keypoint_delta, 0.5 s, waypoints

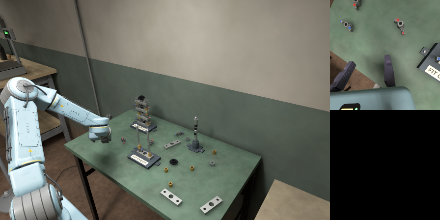R -332 671 964, -4 81 58, 100 0 7, 72. Base. Camera 767, -2 47 88, 100 5 0

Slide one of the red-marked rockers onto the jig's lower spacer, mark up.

R489510622444500425408499522 B500500500
